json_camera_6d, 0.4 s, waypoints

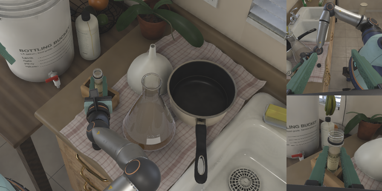R -143 -48 1472, -7 -66 74, 100 -5 5, 26. L -348 -57 1092, 66 72 22, -56 67 -48, 80. Camera 1339, 2 -54 -84
{"right": {"position": [-0.143, -0.048, 1.472], "rotation": [0.000, -0.747, -0.665, 0.997, -0.047, 0.053], "gripper": 0.026}, "left": {"position": [-0.348, -0.057, 1.092], "rotation": [0.494, -0.195, -0.847, -0.565, 0.669, -0.483], "gripper": 0.080}}

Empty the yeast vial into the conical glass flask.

{"right": {"position": [-0.131, -0.076, 1.410], "rotation": [0.038, -0.743, -0.668, 0.999, 0.015, 0.040], "gripper": 0.000}, "left": {"position": [-0.348, -0.057, 1.092], "rotation": [0.494, -0.195, -0.847, -0.565, 0.669, -0.484], "gripper": 0.080}}
